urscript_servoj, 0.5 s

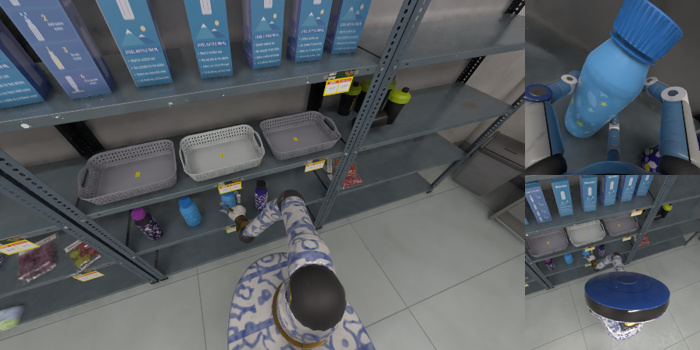R joints 21 109 33 80 -27 -74 57, 662 88 96, 98 9 -16, 9 -100 -1, 75, tips 0 -55 146, 32 22 146, -35 24 146. Torso joints 450. Base. Camera 14 126 1015, 62 -21 -75, -32 -95 0
servoj([0.3717, 1.9057, 0.5775, 1.4030, -0.4789, -1.2976, 0.9929])
rq_move(120)
set_thumb([0.000, -0.055, 0.146])
set_index([0.032, 0.022, 0.146])
set_middle([-0.035, 0.024, 0.146])
set_torso([0.450])
set_base([0.000, 0.000, 0.0000])

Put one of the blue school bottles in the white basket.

servoj([0.3884, 1.8652, 0.5828, 1.4718, -0.4664, -1.3172, 0.9693])
rq_move(146)
set_thumb([0.000, -0.037, 0.145])
set_index([0.024, 0.007, 0.142])
set_middle([-0.027, 0.010, 0.143])
